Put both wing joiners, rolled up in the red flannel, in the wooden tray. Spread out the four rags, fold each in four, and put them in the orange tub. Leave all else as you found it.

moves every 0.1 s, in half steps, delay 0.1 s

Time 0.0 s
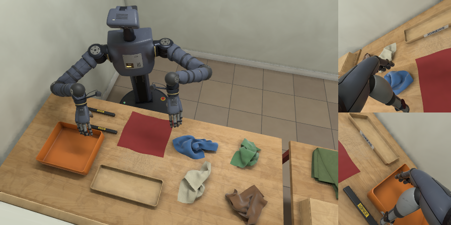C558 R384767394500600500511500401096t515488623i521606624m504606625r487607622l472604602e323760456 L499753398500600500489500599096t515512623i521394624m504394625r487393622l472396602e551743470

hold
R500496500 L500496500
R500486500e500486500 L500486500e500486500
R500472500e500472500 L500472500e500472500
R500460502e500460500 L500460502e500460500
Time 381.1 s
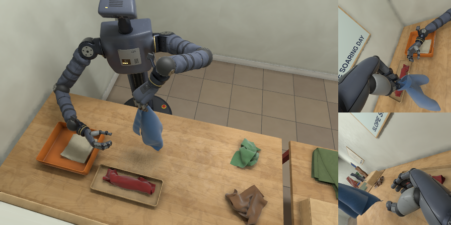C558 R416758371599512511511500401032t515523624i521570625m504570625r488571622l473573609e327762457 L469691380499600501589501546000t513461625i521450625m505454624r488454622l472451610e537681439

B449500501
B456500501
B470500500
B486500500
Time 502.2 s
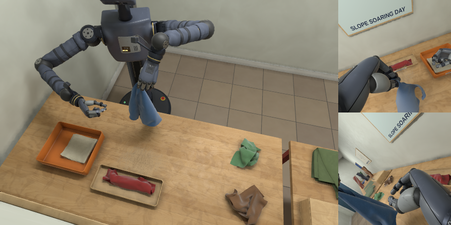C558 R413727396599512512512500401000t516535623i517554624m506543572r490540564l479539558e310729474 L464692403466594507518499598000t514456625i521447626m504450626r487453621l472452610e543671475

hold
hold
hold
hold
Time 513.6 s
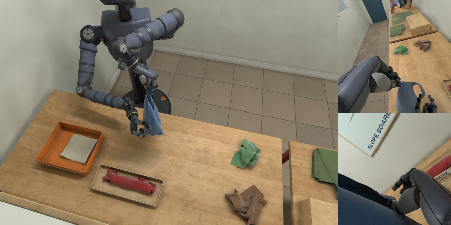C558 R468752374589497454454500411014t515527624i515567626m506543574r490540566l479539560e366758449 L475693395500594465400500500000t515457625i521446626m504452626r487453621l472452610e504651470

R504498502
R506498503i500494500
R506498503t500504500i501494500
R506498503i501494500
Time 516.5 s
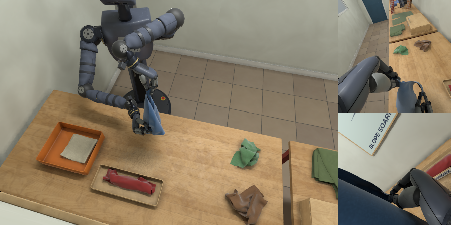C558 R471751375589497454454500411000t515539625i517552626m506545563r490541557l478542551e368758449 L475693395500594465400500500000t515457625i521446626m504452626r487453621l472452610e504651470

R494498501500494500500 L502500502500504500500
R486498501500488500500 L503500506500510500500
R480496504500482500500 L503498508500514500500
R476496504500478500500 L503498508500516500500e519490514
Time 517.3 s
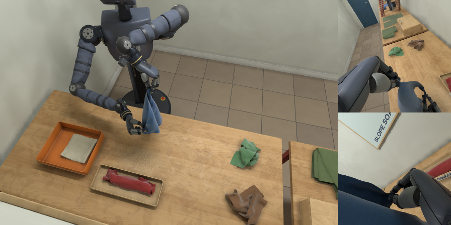C558 R465750377596497473473500404000t515539625i517552626m506545563r490543556l478542551e355754450 L475693397495594467401500516000t515457625i521446626m504451626r487453621l472452610e510650473

R472496502498474500500 L505500510502518500500
R472496504500474500500 L503500510502518500500
R472496502500474500500 L503500510500520500500
R472496502500474500500 L505500510500520500500
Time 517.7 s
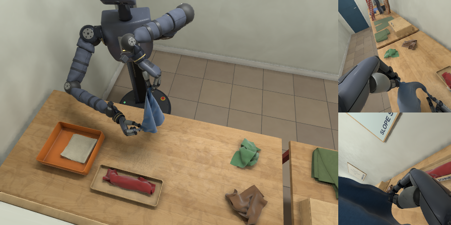C558 R459749378600497492492500400000t515539625i517552626m506545563r490543556l478542551e349753452 L476693399491594468404500529000t515457625i521446626m504451626r487453621l472452610e516650476

R474496504500474500500 L507500509502518500500
R474494504500476500500 L507500507502518500500
R470492507498476502500 L505502508500518500500
R467488511499476506500 L505504510500518500500
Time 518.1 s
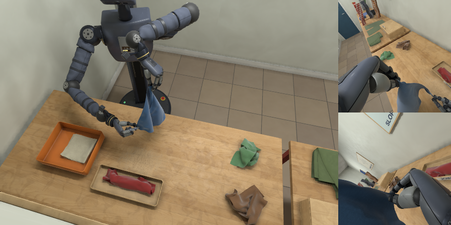C558 R453748379599497511511500401000t515539625i517552626m506545563r490543556l478542551e346754454 L477693401487595471410500543000t515457625i521446626m504451626r487453621l472452610e522650478

R465482515497478510500 L507504511500518500500e528504518
R466474519495480514500 L507504511500518500500e528504518
R466472523493482517500 L507504509500518500500e529508513
R464470523494482519500 L507504509500520500500e529510511
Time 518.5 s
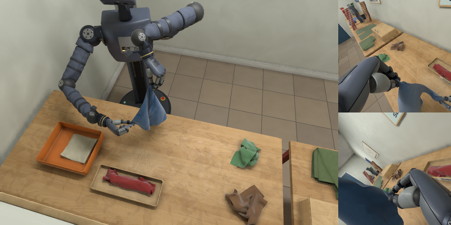C558 R446745383596505527527499404000t515539625i517553626m506545563r490543556l478542551e340748453 L478694403483595473416500554000t515457625i521446626m504451626r487453621l472452610e528652481

R462474525494482519500 L509504509500520500500
R464472525494484519500 L509504509500518502500
R466472527494488521500 L507504509500518502500
R468472527492490523500t501515495 L507504509500518500500
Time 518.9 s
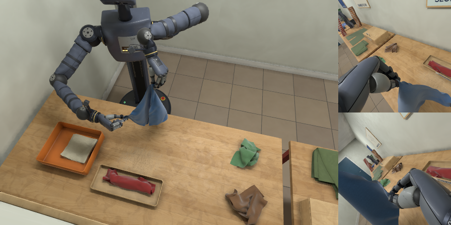C558 R438740389591519538539499408000t515539625i517553626m506545563r490543556l478542551e332738453 L480695405479595475425500566000t515456625i521446626m504451626r487453621l472452610e535654484

R472474527492494523500 L509506509500518500500
R476476526492500523500 L507508509500518500500
R480478526490504523500 L507510511500518500500
R482478524490506523500 L505512512500520500500
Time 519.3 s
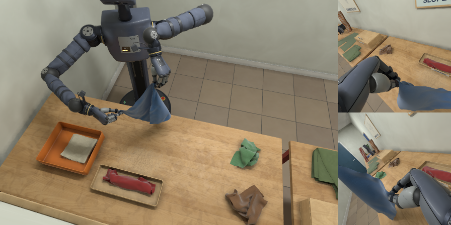C558 R431735395585536540542501409000t515539625i517553626m506545563r490543556l478542551e325727455 L481696407476595478434500575000t515456625i521447626m504451626r487453621l472452610e541657486

R484480523490506523500 L505514512500520500500
R484480525490506523500e475444516 L505514510500518500500
R484480525492506523500 L505516510500518500500e521514512
R484480525492506523500 L503518512500518500500
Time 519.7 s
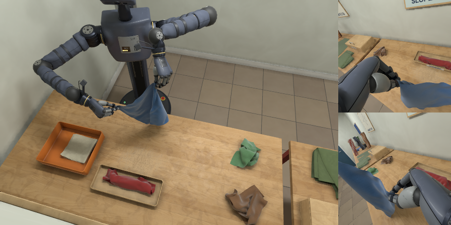C558 R427731400579553532538501407000t515539625i517553626m506545563r490543556l478542551e319715458 L482699410473595482446500584000t515456625i521447626m504451626r487453621l472452610e546662488

R484480525490504523500 L503518512500518500500
R486482525490506523500 L503520512500518500500
R488482523492508523500 L505520512500520500500
R490482523494508523500 L503520510500520500500
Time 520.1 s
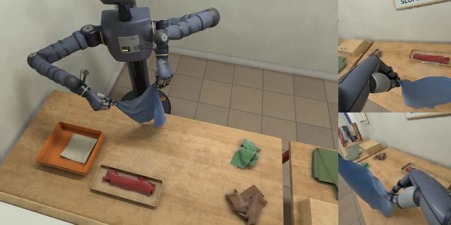C558 R424728405570567524533500406000t515539625i517553626m506545563r490543556l478542551e316707462 L483703412471595486458500591000t515456625i521447626m504451626r487453621l472452610e551665491

R492484521494508523500 L503520510500518500500
R494486521494510523500 L501522508500518500500
R496488520496512522500 L501524506500518500500
R496488518496512522500 L503524506500518502500
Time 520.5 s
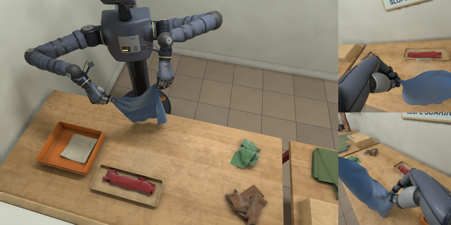C558 R421725409559579516526500404000t515539625i517553626m506545563r490543556l478542551e315701463 L483708414469595490471501596000t515456625i521447626m504451626r487453621l472452610e555670492

R498488518496510522500 L501526506500518502500
R498488518496512522500 L500526504500518500500
R498488518496512522500 L500526504500520500500
R498488518496512520500 L500524504500518500500
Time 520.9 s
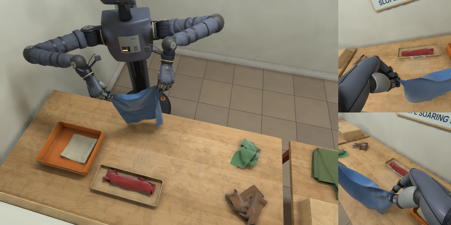C558 R420723413547588509517501401000t515539625i517553626m506545563r490543556l478542551e318695461 L483713416468595495484500599000t515456625i521447626m504451626r487453621l472452610e558675493

R497490516498510520500 L500524504500516500500e507510505
R497492514498508518500 L498520504500514500500e504508504
R499492512497506514500 L498516502500512500500
R499494508499506510500 L500512502500508500500
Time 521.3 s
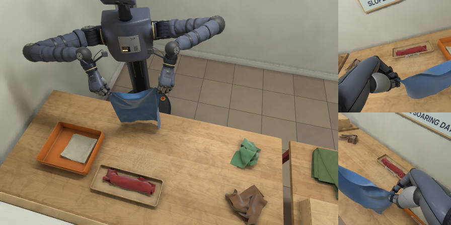C558 R419721416534594503509500400000t515539625i517553626m506545563r490543556l478542551e322689458 L483718416468595499497500600000t515456625i521447626m504451626r487453621l472452610e560678494

L500506500500504500500
R500500502
hold
hold
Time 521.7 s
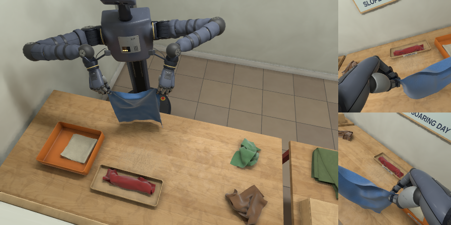C558 R418720417530595502506500400000t515539625i517553626m506545563r490543556l478542551e323687458 L483720417468595500501500600000t515456625i521447626m504451626r487453621l472452610e561680494

hold
hold
hold
hold
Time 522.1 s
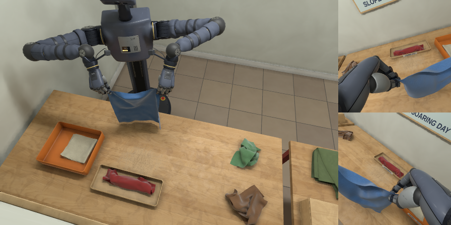C558 R418720417530595502507500400000t515539625i517553626m506545563r490543556l478542551e323687458 L483720417468595500501500600000t515456625i521447626m504451626r487453621l472452610e561680494

hold
hold
hold
hold
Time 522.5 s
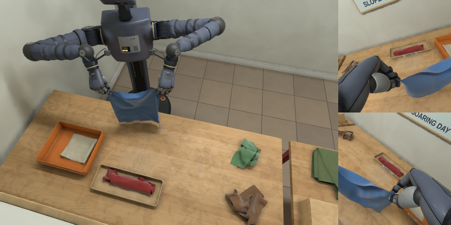C558 R418720417530595502507500400000t515539625i517553626m506545563r490543556l478542551e323687458 L483720417468595500501500600000t515456625i521447626m504451626r487453621l472452610e561680494

hold
hold
hold
hold
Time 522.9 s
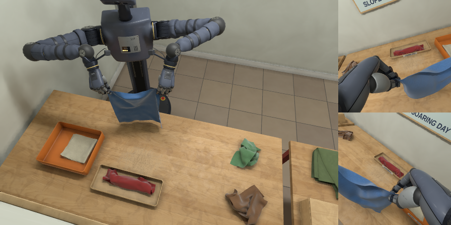C558 R418720417530595502507500400000t515539625i517553626m506545563r490543556l478542551e323687458 L483720417468595500501500600000t515456625i521447626m504451626r487453621l472452610e561680494

hold
hold
hold
hold
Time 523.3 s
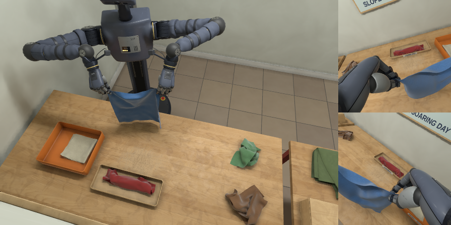C558 R418720417530595502507500400000t515539625i517553626m506545563r490543556l478542551e323687458 L483720417468595500501500600000t515456625i521447626m504451626r487453621l472452610e561680494

hold
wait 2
R498500500 L502500502
R496500500500502500500 L504500502
R494498501500504500500 L506500501
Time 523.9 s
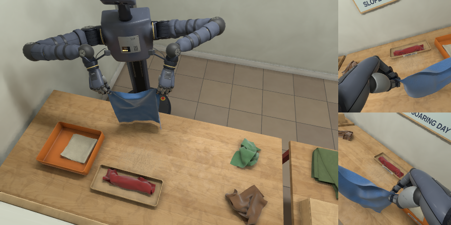C558 R418720417530595502507500400000t515539625i517553626m506545563r490543556l478542551e323687458 L483720417468595500501500600000t515456625i521447626m504451626r487453621l472452610e561680494

R494498501500504500500 L508500501
R492498501500504500500 L508500501
R492500501500504500500 L508500499
R494500501 L506500499
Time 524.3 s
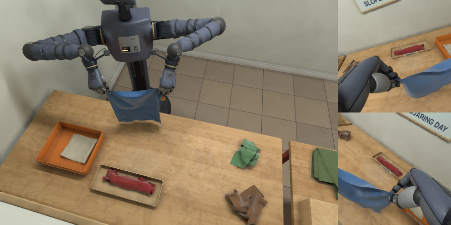C558 R417720417530595501504500400000t515539625i517553626m506545563r490543556l478542551e323687458 L485720417468595500501500600000t515456625i521447626m504451626r487453621l472452610e562681495

R496500500500502502500 L504500500502500500500
hold
hold
hold
